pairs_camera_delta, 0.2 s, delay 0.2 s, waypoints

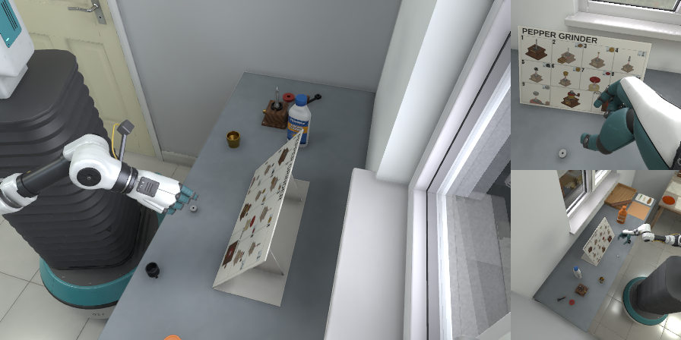R -174 55 889, 30 23 93, 89 29 -36, 31, tips 15 15 125, 15 78 125, 6 44 74, -10 40 66, -22 39 59. Base. Camera 873, -2 -66 -75

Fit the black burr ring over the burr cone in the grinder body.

position x=+1 y=+0 z=+1 rotation rx=+0.2 ry=+0.3 rz=+0.1 grip=+1 thumb thumb_x=+0 thumb_y=-1 thumb_z=-1 index index_x=+0 index_y=+1 index_z=+0 middle middle_x=+0 middle_y=+0 middle_z=-1 little little_x=+1 little_y=+0 little_z=+0 | base forward=-47 left=-36 turn_left=-4.7
